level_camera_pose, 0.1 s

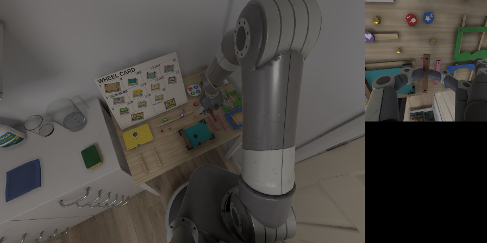R 153 783 479, 13 99 6, 92 -14 37, 6, tips 0 -16 159, 30 113 166, 0 14 161, -30 113 166. Base. Head 20 62. Camera 860, 0 88 47, 100 0 0
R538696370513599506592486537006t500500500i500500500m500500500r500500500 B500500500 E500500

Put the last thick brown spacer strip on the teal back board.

R535696359512599506590486541000t500502499m500496498r500501500
